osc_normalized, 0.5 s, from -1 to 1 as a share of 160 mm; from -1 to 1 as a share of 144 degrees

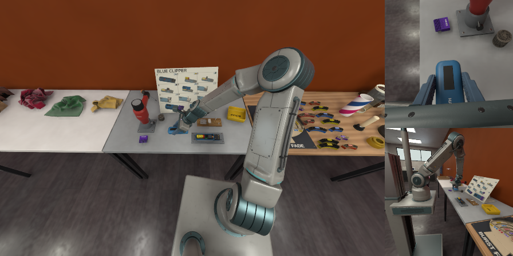R 414 335 113, -7 61 -79, 99 11 1, 45. Base. Camera -4 162 729, 58 9 -81, 16 -99 0

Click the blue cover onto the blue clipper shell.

[0.194, -0.807, -0.149, 0.021, 0.002, 0.009, 0.36, 0.000, 0.000, 0.000]
